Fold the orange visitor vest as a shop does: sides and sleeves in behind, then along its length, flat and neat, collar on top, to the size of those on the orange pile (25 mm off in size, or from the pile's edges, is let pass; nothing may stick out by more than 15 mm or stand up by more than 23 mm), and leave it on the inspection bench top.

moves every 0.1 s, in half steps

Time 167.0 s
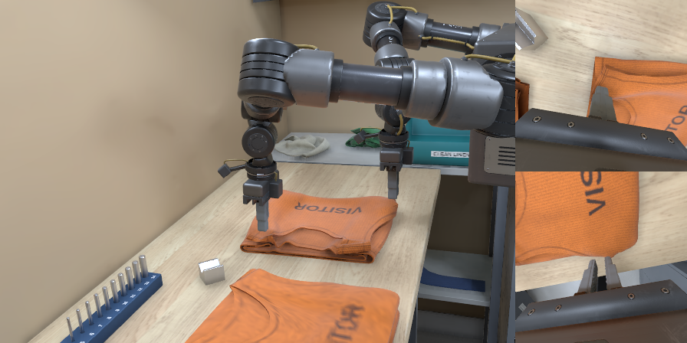C518 R570625549500600500537500593015e577527602 L490629525495600502537500593000e499533470

L519468510
L519470510e507472508
L512478507e505480507
hold
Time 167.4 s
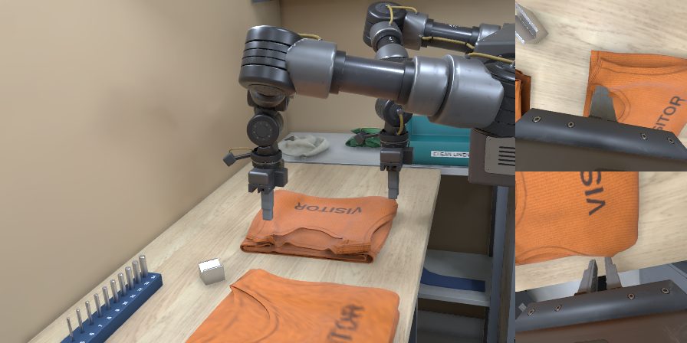C518 R570625549500600500537500593015e577527602 L493624527495600502537500593000e500529471

hold
hold
hold
L515500501
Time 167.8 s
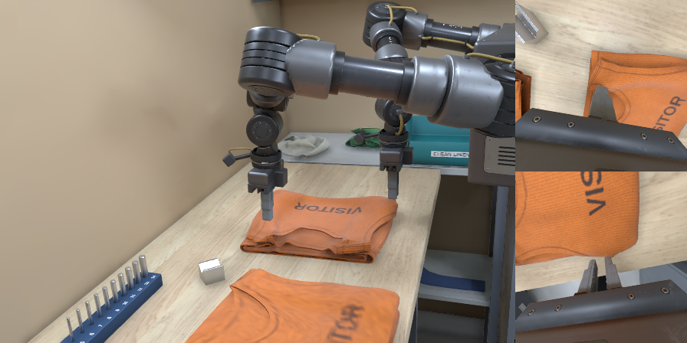C518 R570625548500600500537500593015e577527602 L493625527495600502537500593000e500529471

L528500504
L536500506
L534500505
L523500503
